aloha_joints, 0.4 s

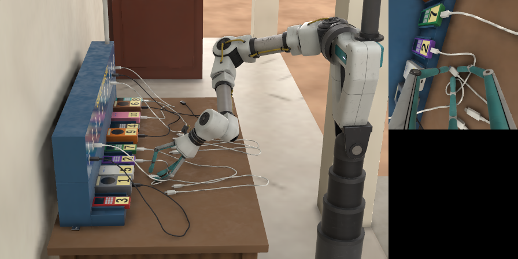R joints 77 30 -118 108 23 -80 -60, 642 -108 16, 64 -21 -74, -70 24 -68, 24, tips 0 -20 200, 16 9 199, -15 8 198. Torso joints 381. Base. Camera 664 1859 1052, -7 -91 -40, -100 8 0
[1.345, 0.520, -2.053, 1.884, 0.409, -1.394, -1.041, 0.14, 0.000, -0.020, 0.200, 0.016, 0.009, 0.199, -0.015, 0.008, 0.198, 0.381, 0.000, 0.000, 0.000]

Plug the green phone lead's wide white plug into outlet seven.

[1.353, 0.524, -2.055, 1.906, 0.398, -1.420, -1.035, 0.25, 0.000, -0.020, 0.199, 0.023, 0.018, 0.202, -0.026, 0.022, 0.202, 0.381, 0.000, 0.000, 0.000]
